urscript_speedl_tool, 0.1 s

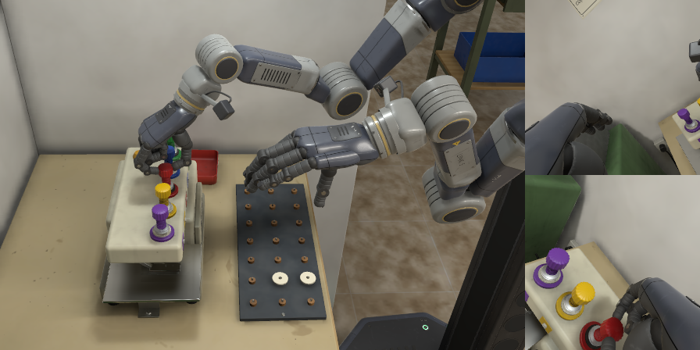R -156 672 858, 0 100 1, -92 0 -39, 11, tips 18 28 106, 18 65 108, 7 44 67, -10 40 59, -21 40 54. L 54 523 641, -47 88 -7, 87 47 13, 96, tips 15 12 123, 21 -106 124, 4 -106 125, -13 -107 122, -28 -104 102. Base. Camera 1661, 2 62 79, 100 -4 0

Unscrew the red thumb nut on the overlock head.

speedl(in_tool([0.000, 0.000, 0.000, -0.02, 0.00, -1.67]), a=5) # right
rq_move(255) # right
set_thumb([-0.002, -0.012, 0.006]) # right
set_index([-0.001, 0.011, 0.010]) # right
set_middle([0.000, 0.000, 0.000]) # right
set_ring([0.000, 0.000, 0.000]) # right
set_little([0.000, 0.000, 0.000]) # right
speedl(in_tool([0.000, 0.000, 0.000, 0.00, 0.00, 0.00]), a=5) # left
rq_move(0) # left
set_thumb([0.000, 0.000, 0.000]) # left
set_index([0.000, 0.000, 0.000]) # left
set_middle([0.000, 0.000, 0.000]) # left
set_ring([0.000, 0.000, 0.000]) # left
set_little([0.000, 0.000, 0.000]) # left
set_base([0.000, 0.000, 0.00])
